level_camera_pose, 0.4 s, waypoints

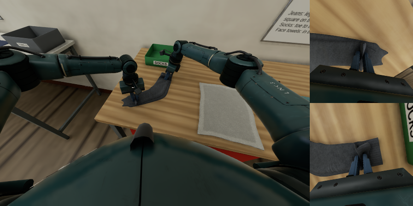R 78 438 560, -26 96 10, 30 -2 95, 12. L -109 439 373, -1 100 0, -97 -1 -26, 12. Base. Head -5 52. Camera 1276, 0 79 61, 100 0 0
R519609390474596510530498595012 L473610343499600500403499474012 B500500500 E500500

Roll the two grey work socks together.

R520610392474596510530499595038 L470610342500600500403500474036
